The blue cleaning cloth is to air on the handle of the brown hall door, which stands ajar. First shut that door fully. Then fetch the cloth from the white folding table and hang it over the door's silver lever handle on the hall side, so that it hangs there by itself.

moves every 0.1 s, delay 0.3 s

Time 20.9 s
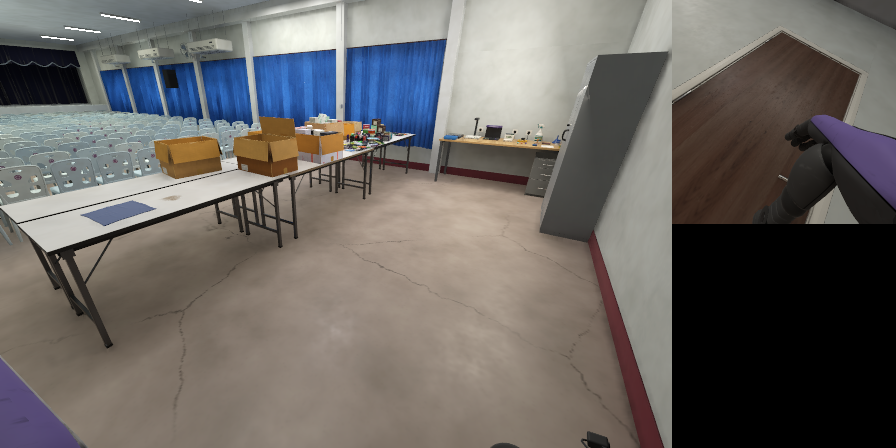C525 R640623283587541472539409487093t515490622i521604619m504605623r488605619l472602598e510643275 E618525

B424512523
B423514524
B422515524
B422517524
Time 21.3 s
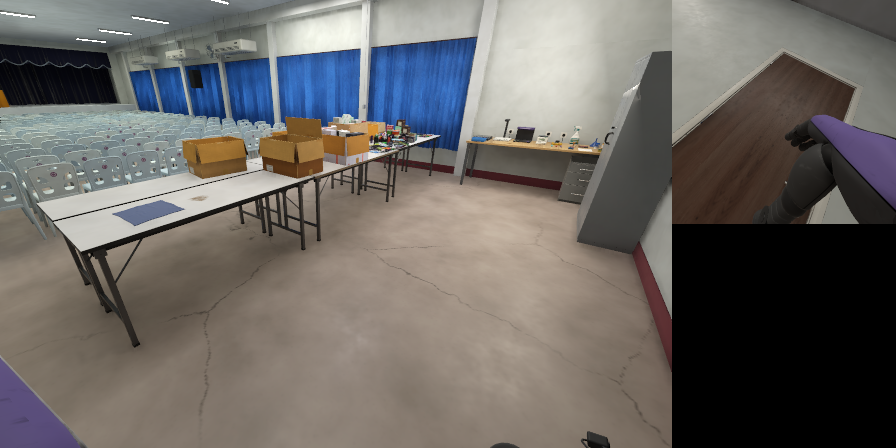C525 R640623283587541472539409487093t515490622i521604619m504605623r488605619l472602598e510643275 E618525

B422518524
B422519524
B422521525
B422522524
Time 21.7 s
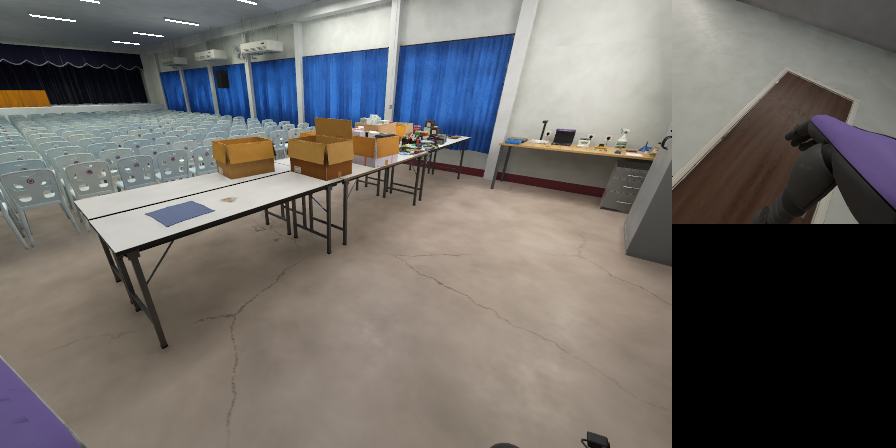C525 R640624283587541472539409487093t515490622i521604619m504605623r488605619l472602598e506643278 E618525

B423523524
B425524524
B428525524
B430526523
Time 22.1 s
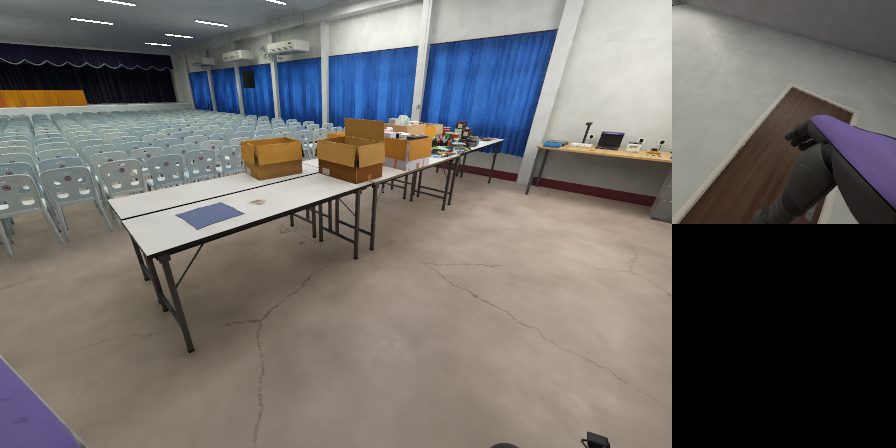C525 R640624283587541472539409488093t515490622i521604619m504605623r488605619l472602598e506643278 E618525

B432526522
B434526521
B437526521
B441526520
